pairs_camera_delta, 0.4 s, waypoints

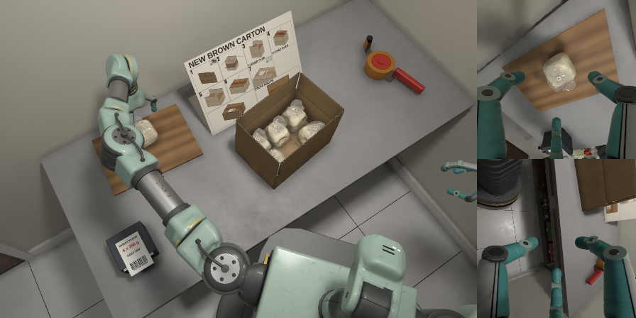R 631 53 1114, -57 4 82, 6 -99 9, 66, tips 0 -41 147, 36 21 147, -35 20 146. L -339 -142 1253, -7 45 89, 85 -44 29, 109, tips 0 62 147, 54 -31 147, -54 -31 147. Base. Camera 1252, 0 -40 -92

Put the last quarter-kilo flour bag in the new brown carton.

R: rotation rx=+0.0 ry=+0.0 rz=+0.0 grip=+1 thumb thumb_x=+0 thumb_y=+0 thumb_z=+0 index index_x=+0 index_y=+0 index_z=+0 middle middle_x=+0 middle_y=+0 middle_z=+0 | L: position x=+0 y=+38 z=+87 rotation rx=+0.3 ry=-1.1 rz=-2.7 grip=+1 thumb thumb_x=+0 thumb_y=+0 thumb_z=+0 index index_x=+0 index_y=+0 index_z=+0 middle middle_x=+0 middle_y=+0 middle_z=+0 | base forward=+0 left=+0 turn_left=+0.0
